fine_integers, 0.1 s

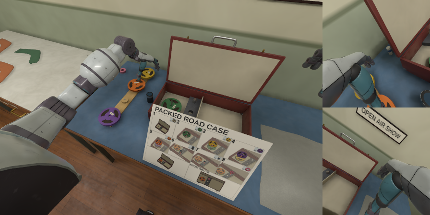R 637 -275 415, 0 0 -100, 100 0 0, 119, tips 21 -14 152, 30 130 154, 6 130 155. L 797 390 116, -1 -2 -100, -93 37 0, 119, tips 22 24 146, 30 -140 148, 6 -140 149. Base. Head 23 52. Camera 177 30 653, 57 24 -79, 40 -92 0
63732,-27453,41527,-22212,-22209,-4,11900,2126,-1355,15192,2995,12957,15361,573,13026,15452,79728,38969,11638,17462,-25875,228,11900,2163,2409,14610,2988,-13955,14769,610,-14038,14857,0,0,0,4061,9059

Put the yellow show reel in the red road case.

63695,-27443,41551,-22203,-22206,-16,11900,2124,-1353,15192,2996,12954,15362,572,13023,15453,84387,42445,10874,17568,-26052,230,11900,2150,2399,14564,3030,-13940,14763,611,-14042,14852,-6,1,2,4066,9051
